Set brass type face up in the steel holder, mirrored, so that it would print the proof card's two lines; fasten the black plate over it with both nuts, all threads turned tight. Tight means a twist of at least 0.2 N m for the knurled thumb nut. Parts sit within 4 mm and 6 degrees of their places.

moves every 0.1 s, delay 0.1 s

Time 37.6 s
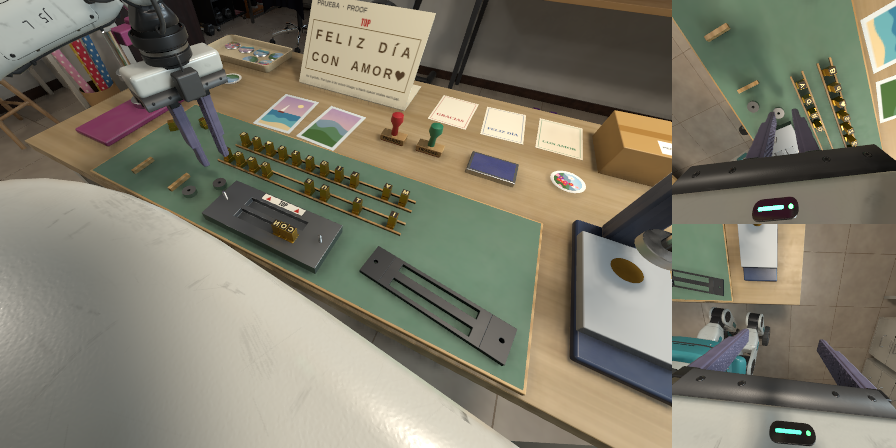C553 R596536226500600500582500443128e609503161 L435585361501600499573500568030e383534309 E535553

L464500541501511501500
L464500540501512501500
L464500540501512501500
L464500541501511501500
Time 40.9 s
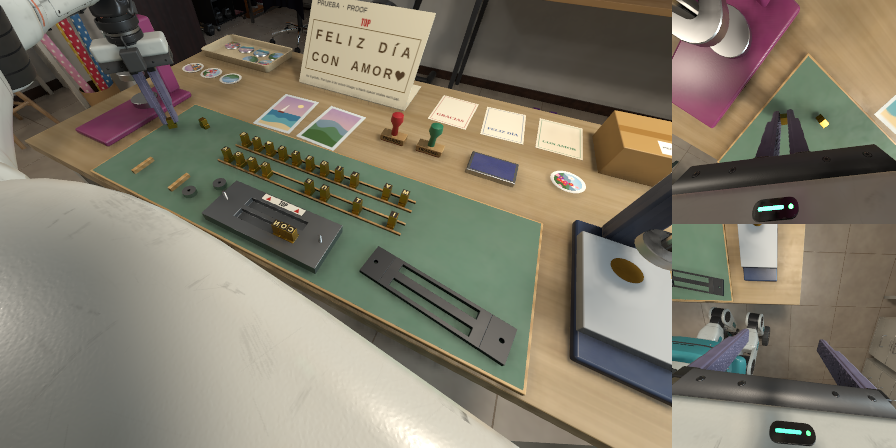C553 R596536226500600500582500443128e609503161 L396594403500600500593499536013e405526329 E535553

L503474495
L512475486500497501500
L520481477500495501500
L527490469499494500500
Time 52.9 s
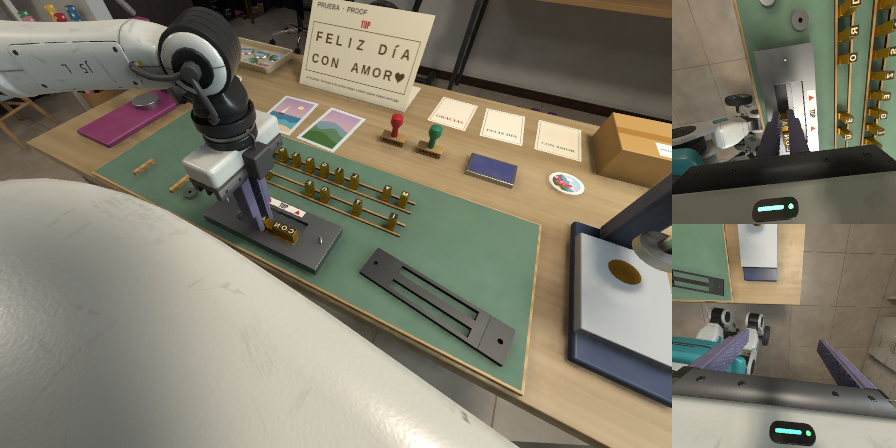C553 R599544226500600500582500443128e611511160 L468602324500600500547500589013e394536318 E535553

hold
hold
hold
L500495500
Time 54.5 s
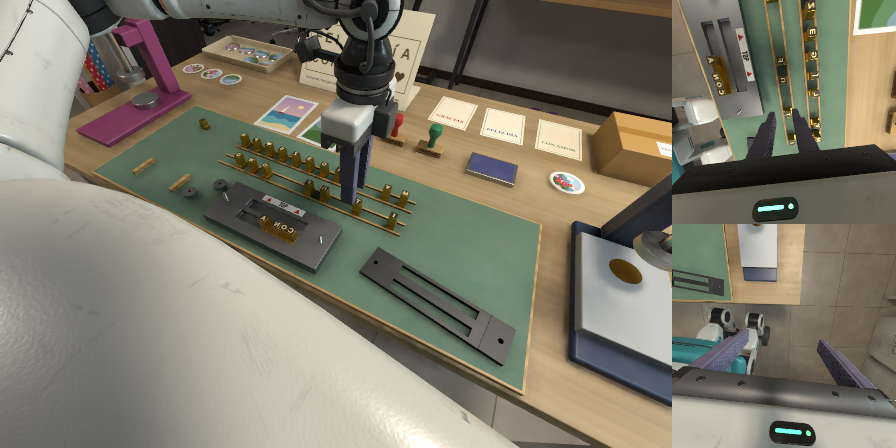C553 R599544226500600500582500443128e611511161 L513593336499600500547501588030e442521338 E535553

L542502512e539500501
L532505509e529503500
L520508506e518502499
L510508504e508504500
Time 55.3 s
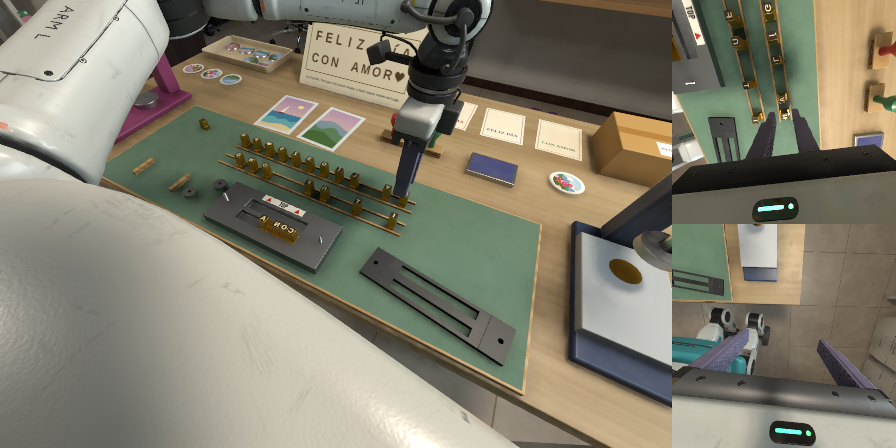C553 R599544226500600500582500443128e611511160 L531596341500600500547500588030e457522338 E535553

L500504500
L500512500
L500517500
L500516500
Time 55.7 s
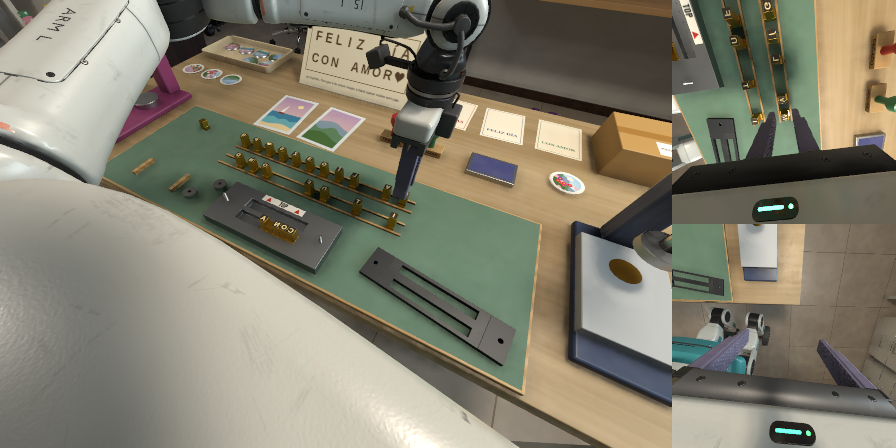C553 R599544226500600500582500443128e611511161 L531600341500600500547500588030e457524339 E535553

L500511500
L500505500
hold
hold
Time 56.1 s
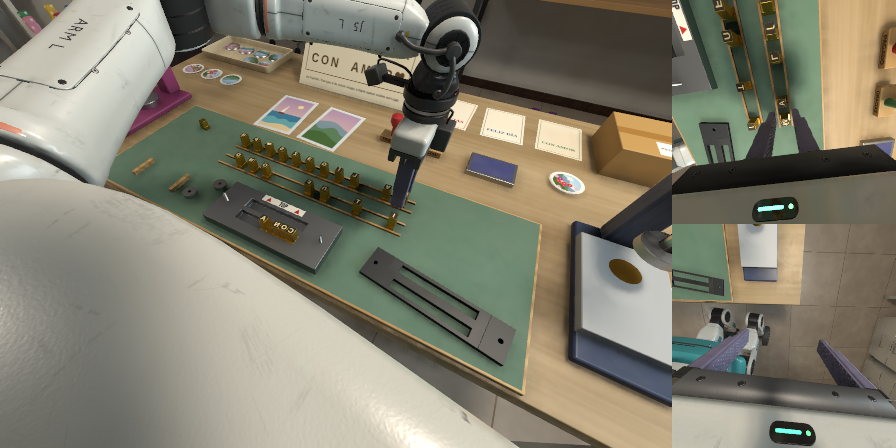C553 R599544226500600500582500443128e611511160 L531604341500600500547500588030e457526339 E535553

L500500500500500500477
hold
hold
hold
hold
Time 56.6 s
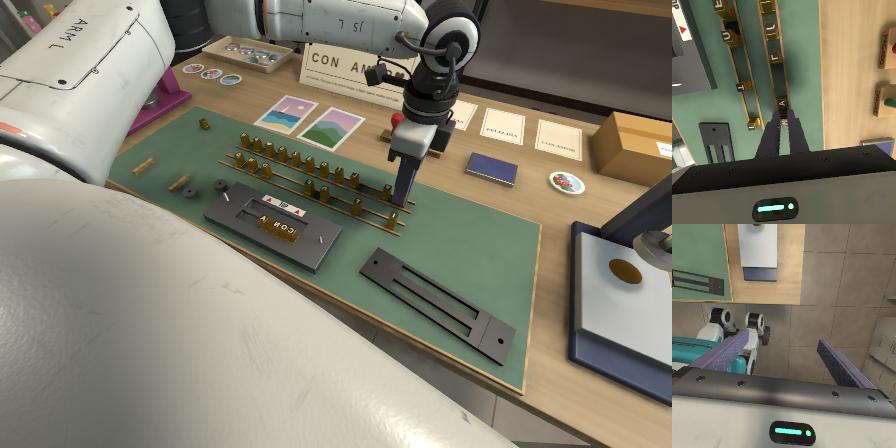C553 R599544226500600500582500443128e611511161 L531604341500600500547500588013e457526339 E535553

hold
L500496500
L500490500
L500483500
L500476500
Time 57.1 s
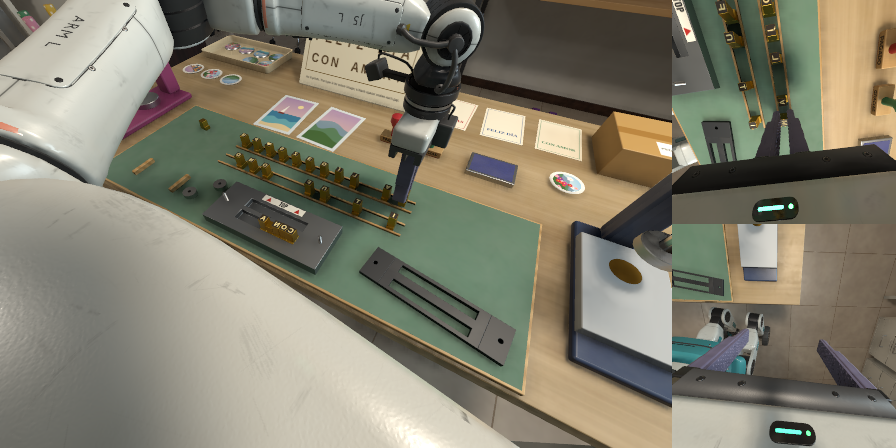C553 R599544226500600500582500443128e611511160 L531600341500600500547500588013e457524339 E535553

L493474499
L481476496
L468482494
L457491491
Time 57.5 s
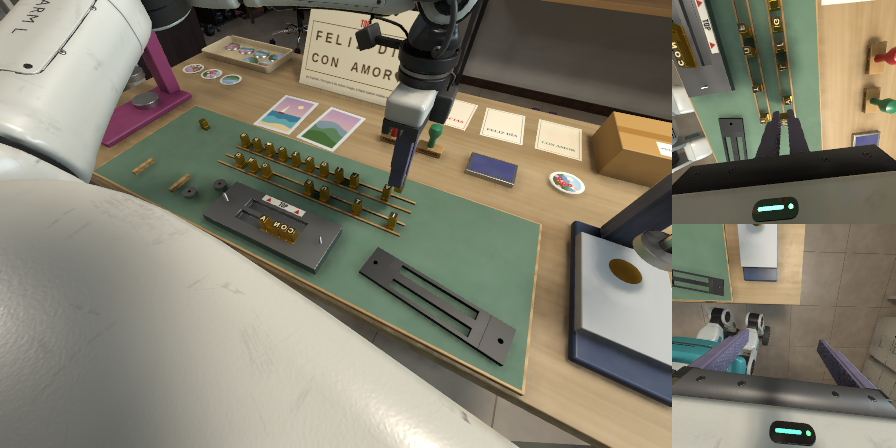C553 R598544226500600500582500443128e611511161 L523590339500600501547499588013e448520338 E535553

L451498489
L449500489e450502493
L448500489
L448500488499500501500
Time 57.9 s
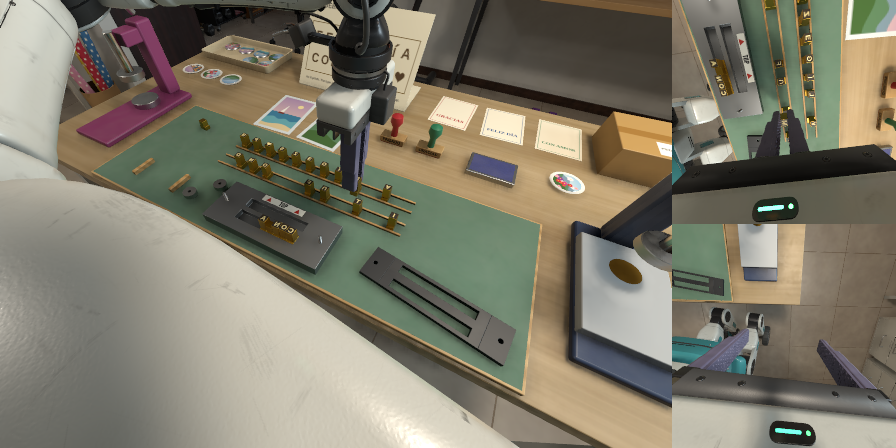C553 R599544226500600500582500443128e611511160 L502589334501600501547499588013e426521335 E535553

L449500488
L449500489
L450500490
L451501490
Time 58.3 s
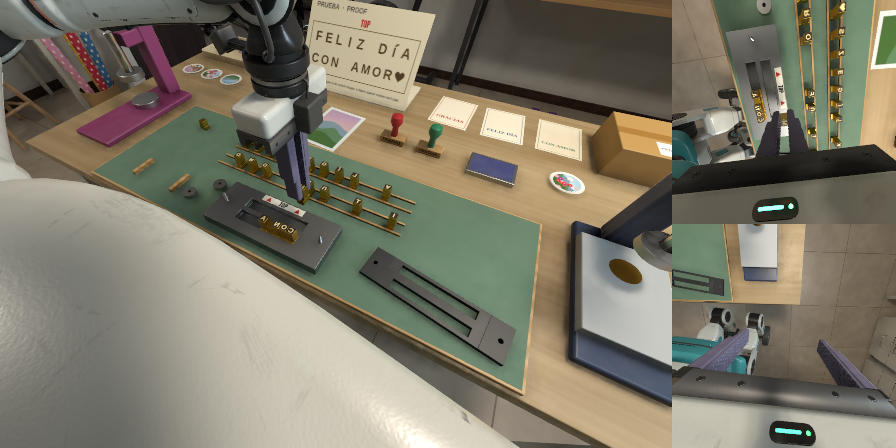C553 R599544226500600500582500443128e611511160 L480589329501600501547499588013e404528326 E535553

L457504491
L466507492
L478511495
L490516498
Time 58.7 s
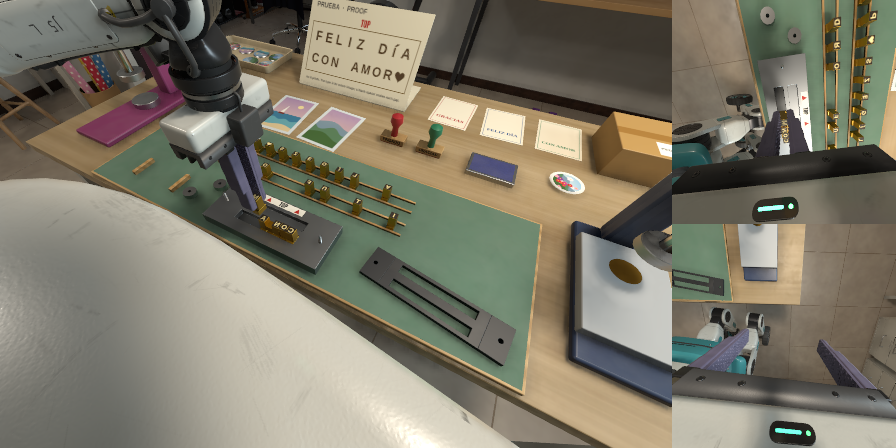C553 R599544226500600500582500443128e611511161 L466591326501600500547499588013e393535317 E535553

L498516500
L500512500
L500506500
hold
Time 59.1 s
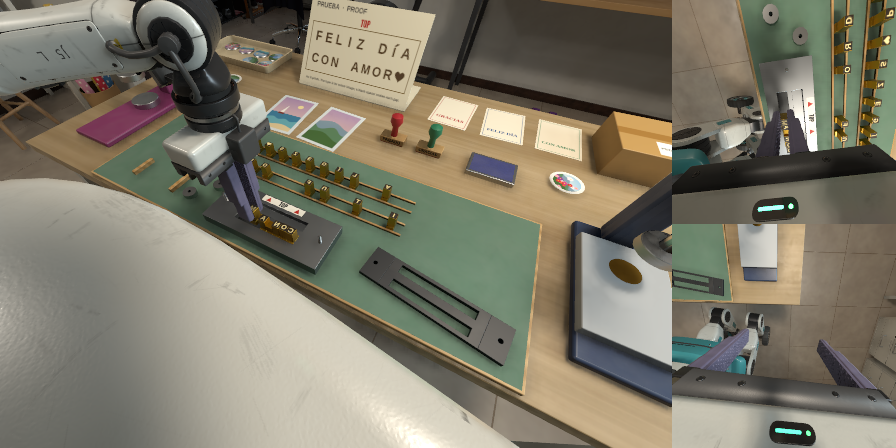C553 R599544226500600500582500443128e611511160 L464597326500600500547500588013e390538314 E535553

L500501500
hold
hold
L501502499
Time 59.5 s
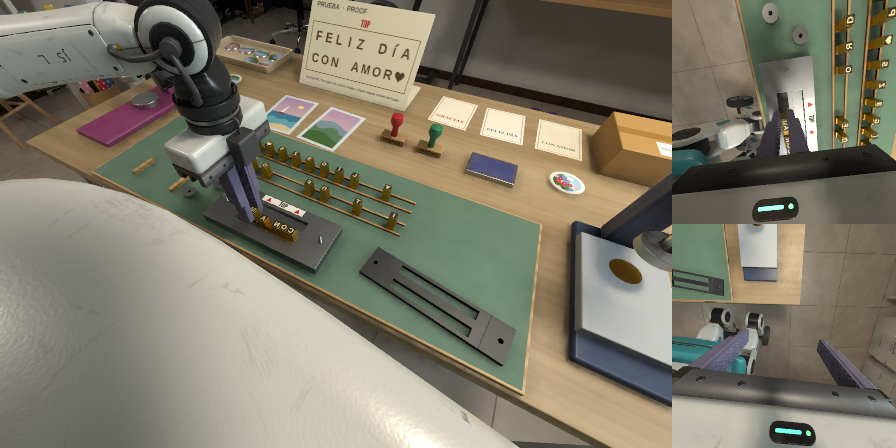C553 R599544226500600500582500443128e611511161 L464598326500600500547500588013e390538314 E535553

L501504499
L501504500
L502502502
L502504502
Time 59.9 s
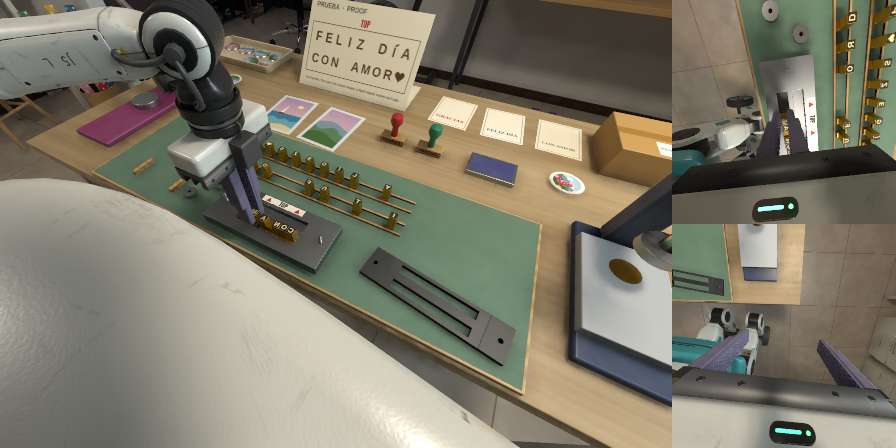C553 R599544226500600500582500443128e611511161 L465599326500600500547500588013e391538315 E535553

L501506500
L501504499
L501503498
hold
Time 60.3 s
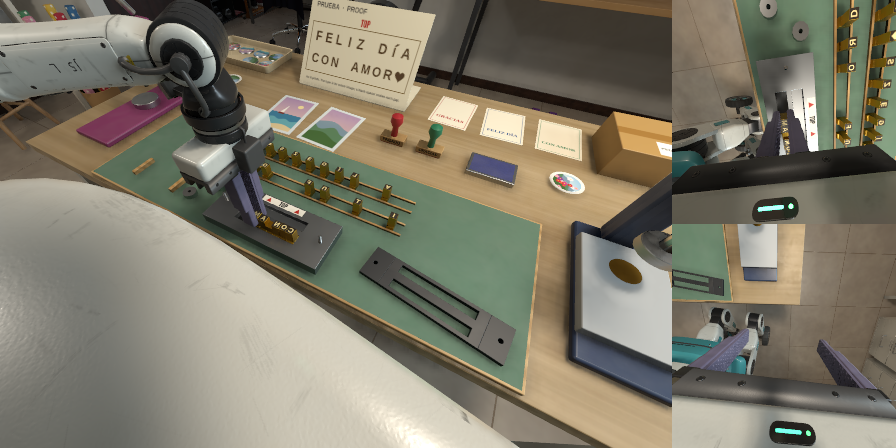C553 R599544226500600500582500443128e611511161 L465601326500600500547500589013e391538315 E535553

hold
hold
L501500499499500500510
L501500499499500500506
hold
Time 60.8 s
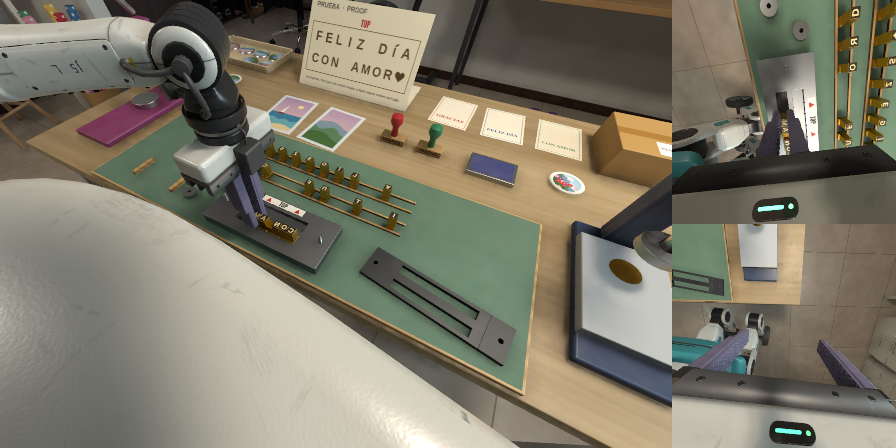C553 R599544226500600500582500443128e611511161 L465601326499600500546500589013e391538315 E535553

L501500499500500499500
hold
hold
L500495500
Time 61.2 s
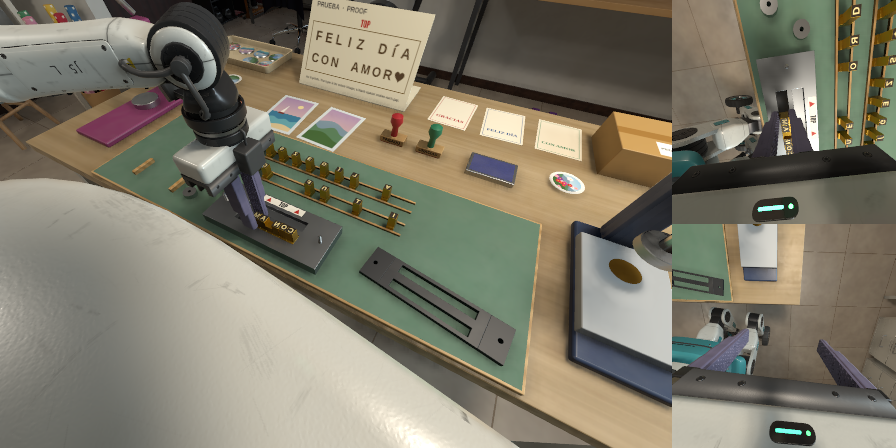C553 R599544226500600500582500443128e611511161 L465601325500600500547500589019e391538315 E535553

L500485500
L499481507500500500511
L498484520
L498490532
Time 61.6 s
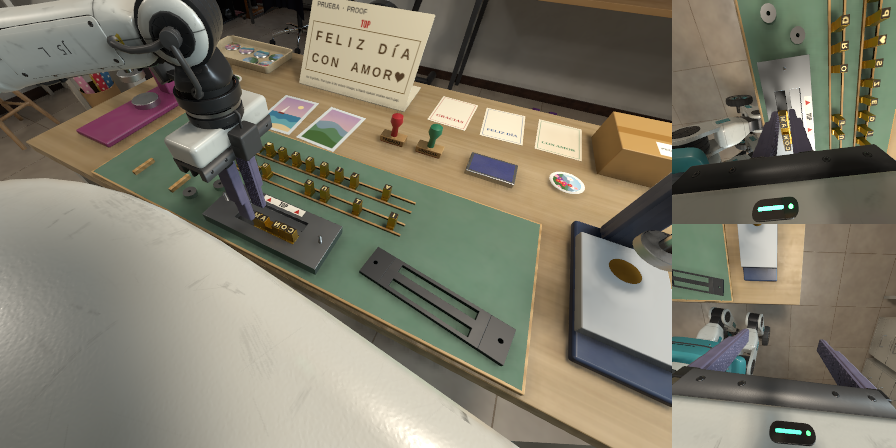C553 R599544226500600500582500443128e611511161 L465594329500600500547500589025e391537316 E535553

L497496541
L496500545e509493507
L496501545
L497501541
